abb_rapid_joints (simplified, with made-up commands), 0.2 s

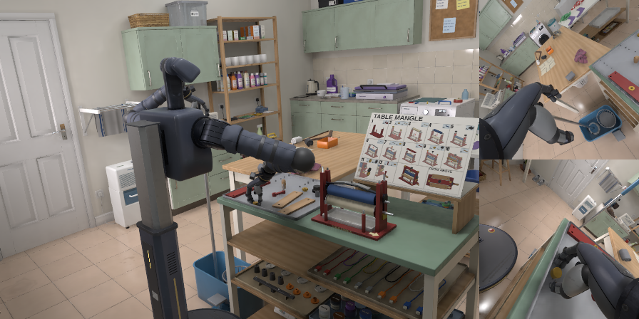R joints 60 52 -94 117 78 -41 -30, 360 -96 20, 0 0 -100, -1 100 0, 34, tips 15 23 125, 24 71 125, 6 71 125, -10 40 66, -22 39 59. L joints 76 83 -38 128 86 -94 42, 411 345 388, 0 1 -100, -100 0 0, 75, tips 15 -2 125, 24 -92 125, 6 -92 126, -10 -40 66, -21 -40 59. Torso joints 778. Base. Camera -815 -1355 701, 63 73 -26, 74 -67 -8
T_ROB_R: MoveAbsJ [59.8,51.9,-94.1,117.3,78.0,-41.1,-30.3], v10, fine, tool0;
T_ROB_R: g_MoveTo 33.6;
T_ROB_R: Set_thumb [14.6,22.7,124.6];
T_ROB_R: Set_index [23.6,71.4,125.1];
T_ROB_R: Set_middle [5.9,71.1,125.4];
T_ROB_R: Set_ring [-9.6,40.1,65.8];
T_ROB_R: Set_little [-21.7,38.7,59.1];
T_ROB_L: MoveAbsJ [75.5,83.2,-37.9,127.9,86.1,-94.1,41.7], v10, fine, tool0;
T_ROB_L: g_MoveTo 75.2;
T_ROB_L: Set_thumb [15.4,-1.8,124.6];
T_ROB_L: Set_index [23.8,-91.9,125.3];
T_ROB_L: Set_middle [6.2,-92.1,125.6];
T_ROB_L: Set_ring [-10.0,-40.2,66.3];
T_ROB_L: Set_little [-21.0,-39.6,59.4];
Set_torso [778.4];
Set_base [0.0,0.0,0.0];

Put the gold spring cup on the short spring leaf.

T_ROB_R: MoveAbsJ [59.6,51.8,-94.1,116.9,77.9,-40.9,-30.7], v10, fine, tool0;
T_ROB_R: g_MoveTo 33.2;
T_ROB_R: Set_thumb [14.8,22.7,124.6];
T_ROB_R: Set_index [23.6,71.7,125.1];
T_ROB_R: Set_middle [5.9,71.2,125.4];
T_ROB_R: Set_ring [-9.7,40.2,65.7];
T_ROB_R: Set_little [-21.6,38.8,58.7];
T_ROB_L: MoveAbsJ [75.5,83.1,-37.9,127.9,86.0,-94.1,41.7], v10, fine, tool0;
T_ROB_L: g_MoveTo 75.4;
T_ROB_L: Set_thumb [15.4,-1.7,124.6];
T_ROB_L: Set_index [23.8,-91.9,125.2];
T_ROB_L: Set_middle [6.2,-92.2,125.6];
T_ROB_L: Set_ring [-10.0,-40.3,66.0];
T_ROB_L: Set_little [-21.4,-39.5,58.7];
